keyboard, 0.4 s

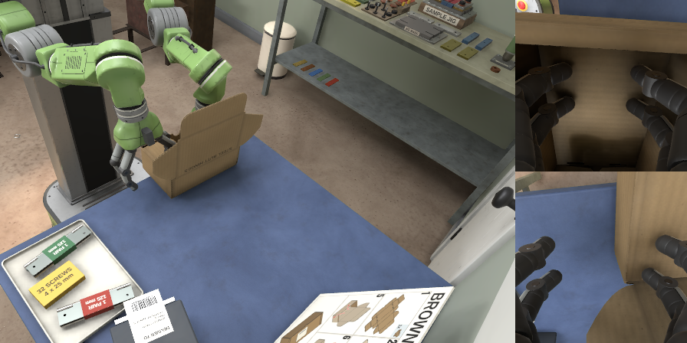R -148 619 579, 16 99 -4, 73 -9 68, 90, tips 18 -50 147, 18 57 143, -18 49 147, -18 -49 147. L -36 683 714, 0 100 0, 71 0 -70, 53, tips 19 34 147, 18 -34 147, -18 -34 147, -18 34 147. Base. Camera 700, 11 71 70, 99 -16 0

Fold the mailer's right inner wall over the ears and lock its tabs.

R> d6 f2 w6 i2 l2 x47 thumb 0 23 -1 index 0 -38 1 middle 0 -30 -3 ring 0 30 -3 L> z3 thumb 0 0 -1
